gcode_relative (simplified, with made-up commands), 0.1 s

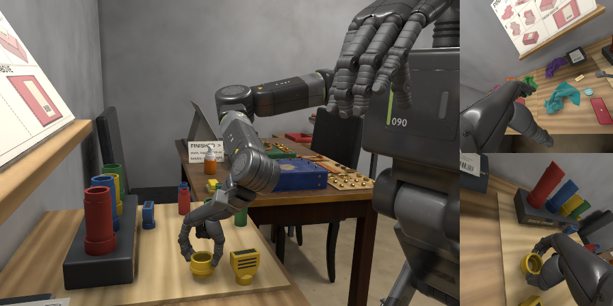R 503 -173 62, 0 0 -100, 50 -87 0, 41, tips 15 18 124, 24 73 125, 6 74 125, -10 40 63, -21 39 57. L 468 161 405, 0 0 -100, -100 0 0, 96, tips 15 12 123, 21 -106 124, 4 -106 125, -13 -107 122, -28 -104 102. Base. Camera 821 406 434, -54 -81 -22, -84 55 2

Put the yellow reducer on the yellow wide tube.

T1 G91 G1 X3.7 Y-12.6 Z16.0 A0.0 B0.0 C0.0 S25.7
T1 M100 (thumb) -0.1 1.2 -0.5
T1 M100 (index) -0.8 -2.4 -0.2
T1 M100 (middle) 0.2 -3.2 -0.4
T1 M100 (ring) 0.0 0.0 -1.3
T1 M100 (little) 0.4 1.0 -1.3
